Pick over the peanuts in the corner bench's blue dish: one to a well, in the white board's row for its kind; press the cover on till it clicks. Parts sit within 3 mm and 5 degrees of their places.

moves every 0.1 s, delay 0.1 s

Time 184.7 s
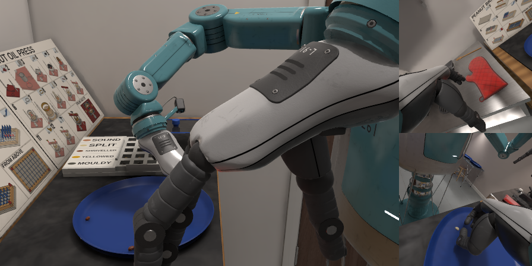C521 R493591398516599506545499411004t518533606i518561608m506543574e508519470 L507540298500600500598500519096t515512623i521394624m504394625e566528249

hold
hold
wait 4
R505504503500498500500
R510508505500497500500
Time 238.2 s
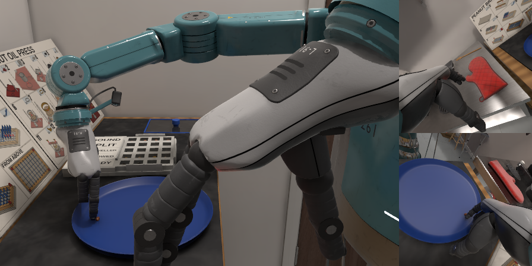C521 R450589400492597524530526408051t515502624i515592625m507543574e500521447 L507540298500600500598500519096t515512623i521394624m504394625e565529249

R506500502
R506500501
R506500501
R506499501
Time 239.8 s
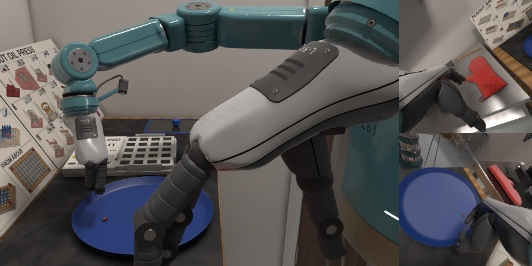C521 R453583400492596525530526408011t517528607i518563608m507543574e501516451 L507540298500600500598500519096t515512623i521394624m504394625e566528249

Rt500497499i501498499
Rt500497499i501496499m500500498
Rt500500499i500499500m499500501
Rt500503500
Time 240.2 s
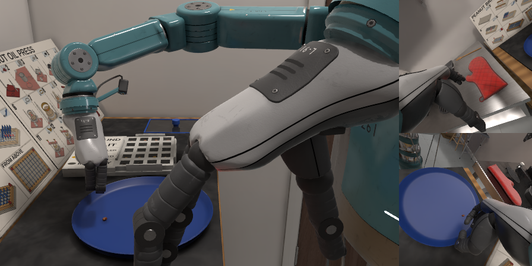C521 R453583400492596525530526408009t517528606i519560607m507544573e501516451 L507540298500600500598500519096t515512623i521394624m504394625e566528249

Rt500504500
Rt500500501
Rt500502499i500498499m500500498
Rt500502500i499500500m501500500
R500500500499503500500
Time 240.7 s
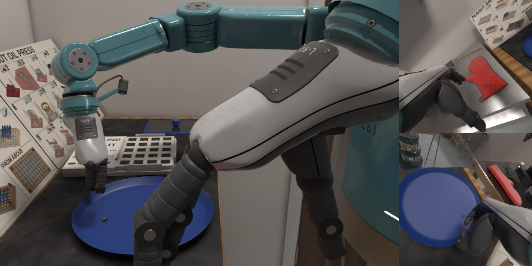C521 R453583400492596525530526408005t517532606i518559608m506543574e501516451 L507540298500600500598500519096t515512623i521394624m504394625e566528249

R500501499498509500500i500501500m500500501
R501503498497518499500
R501504496496528499500
R501503496495535500500e506492521
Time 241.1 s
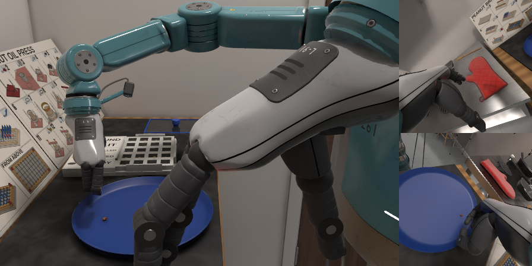C521 R454584399497597523513523404004t517533606i518560608m506543574e502516454 L507540298500600500598500519096t515512623i521394624m504394625e566528249

R502499496494537501500e507486522
R502497496494537501500e508483519
R502497495494537502500
R503498495495536503500
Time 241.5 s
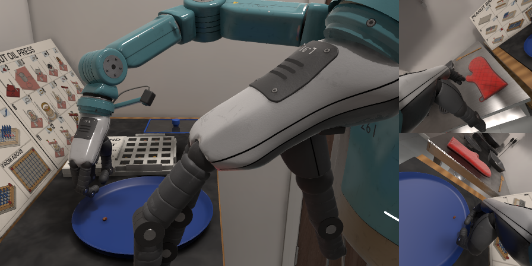C521 R454584397506599515461516409004t517533606i518560608m506543574e505511462 L507540298500600500598500519096t515512623i521394624m504394625e565529249

R504499496496535503500e505481505
R504500496496534503500e503492504
R503501496496535503500e500505502
R503502495496536504500
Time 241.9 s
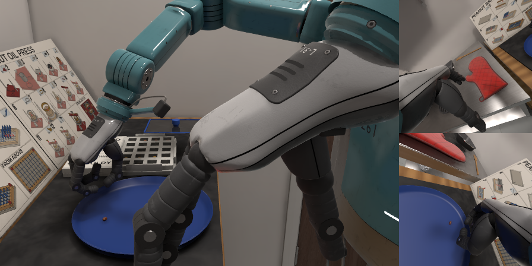C521 R456584395506600506421508439004t517533606i518560608m506543574e507505465 L507540298500600500598500519096t515512623i521394624m504394625e565529249

R503502495497537506500
R503503494498537507500
R503503494499537506500
R504508494500534505500e490506471
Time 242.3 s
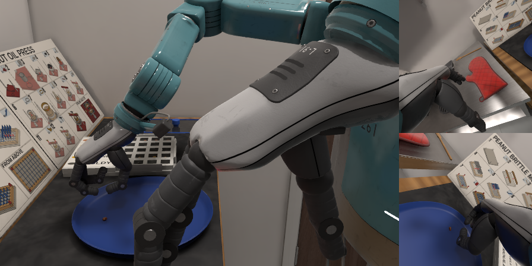C521 R457585393500600500401500488004t517533606i518560608m506543574e505508462 L507540298500600500598500519096t515512623i521394624m504394625e566528249

R503516495500525504500
R502520498500515503500
R500513499
R500504500
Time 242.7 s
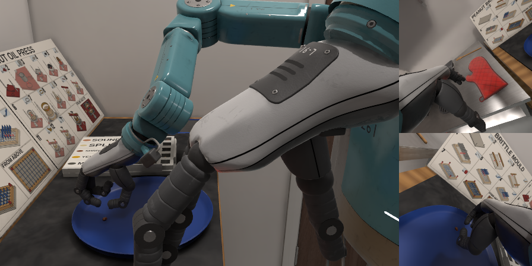C521 R458591391495600501402495520004t517533606i518560608m506543574e501513451 L507540298500600500598500519096t515512623i521394624m504394625e565529249

hold
hold
R499508497500510500500
R498515495500518499500
R499514495501514499500
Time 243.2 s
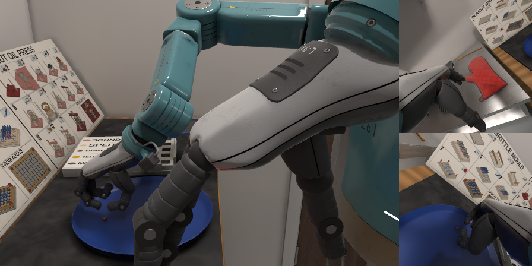C521 R458592391495600501403495525004t517533606i518560608m506543574e501515449 L507540298500600500598500519096t515512623i521394624m504394625e565528249

R500508498t500502500i500498500
Rt500505500i500495500
Rt500504500
Ri501495500
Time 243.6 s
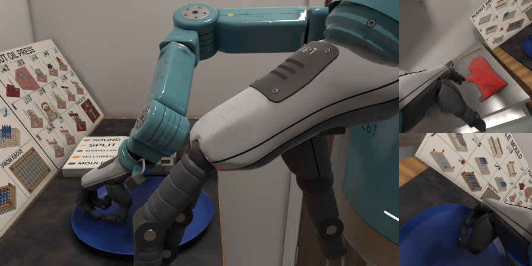C521 R458596390496600502407495537001t518535606i518559608m506543574e500518444 L507540298500600500598500519096t515512623i521394624m504394625e565528249

Rt500501500i500495500
Rt500501500
Rt500498500i500500499
Rt500501498i500499498m500500498
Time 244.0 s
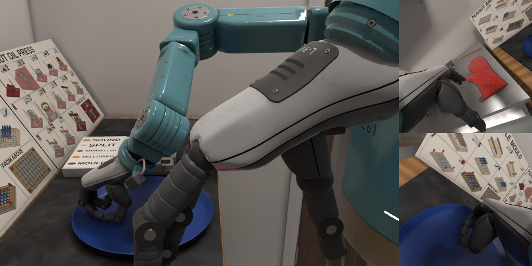C521 R458596390496600502407495537000t517537606i519554608m506543574e500518444 L507540298500600500598500519096t515512623i521394624m504394625e565529249

Rt501501498m500500497
R500499500t501503499i501497499m500500497
R500496500m500500497
R500493501m500500497
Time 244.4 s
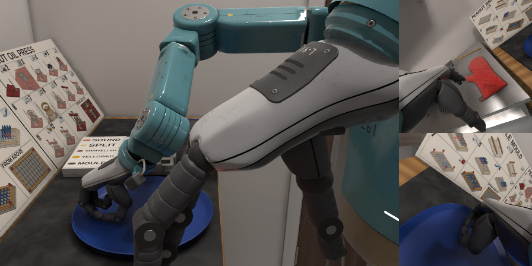C521 R458596390496600502407495537000t518537605i519554607m506543572e500518444 L507540298500600500598500519096t515512623i521394624m504394625e565529249

R501492503m500500497e500492502
R502490504i500497499m500500497
R502490503m500500497
R501494502t500503499m500500497
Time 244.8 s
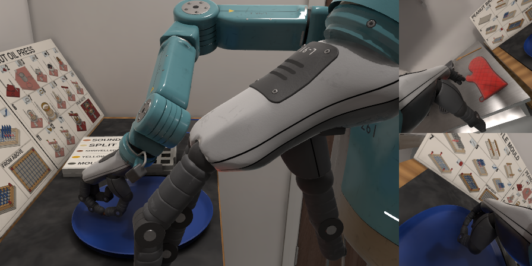C521 R458593391496600502407495536000t518537606i520553607m506543568e500515445 L507540298500600500598500519096t515512623i521394624m504394625e565529249

R500498501
hold
Rm500501499
R500499501
R499497503
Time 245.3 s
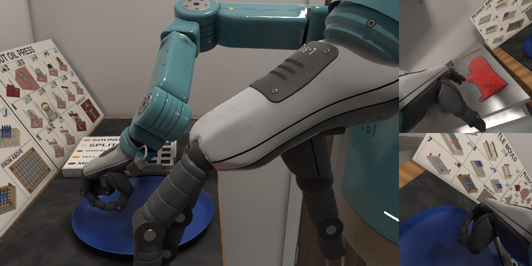C521 R459591391496600502407495537000t518537606i519553608m506544565e500514446 L507540298500600500598500519096t515512623i521394624m504394625e565529249

R498494507
R497493513
R496495520
R494498528
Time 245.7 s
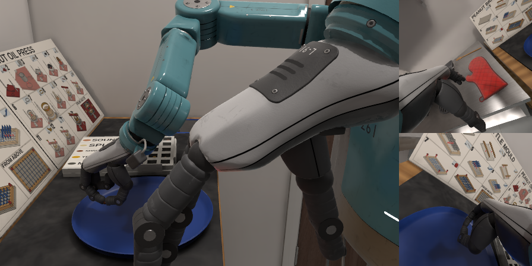C521 R458589394496600502407495536000t518537606i519553608m506544564e501513449 L507540298500600500598500519096t515512623i521394624m504394625e565529249

R493499534e508496528
R491500539e510495530
R490500543e512497532
R490501545e515499535
